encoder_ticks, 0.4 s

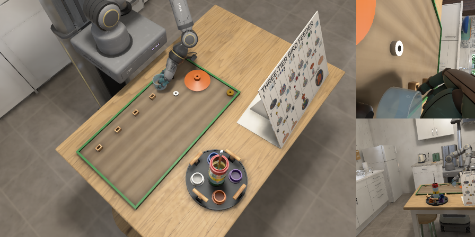R joints -84 61 -45 124 11 53 77, 255 38 43, -56 -32 -77, 49 -87 0, 36, tips 13 6 105, 13 72 106, 6 36 61. Torso joints 558. Base. Camera 811 -401 1001, -35 32 -88, 76 65 -7
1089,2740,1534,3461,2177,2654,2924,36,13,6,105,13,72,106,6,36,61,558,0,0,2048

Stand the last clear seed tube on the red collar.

1087,2712,1501,3466,2153,2671,2908,21,13,14,105,13,64,106,6,36,58,558,0,0,2048
